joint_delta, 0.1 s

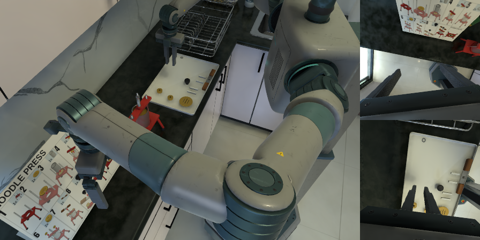R joints 72 66 -90 114 -103 78 -22, 507 -388 968, 0 0 -100, -95 32 0, 25. L joints 125 55 -122 96 -72 86 -146, 599 411 1231, 0 0 -100, 0 -100 0, 128. Torso joints 851. Camera 397 749 1891, 3 -64 -77, -100 -6 0

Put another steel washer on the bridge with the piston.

R482564477472497447416500 L500499500499500501500500
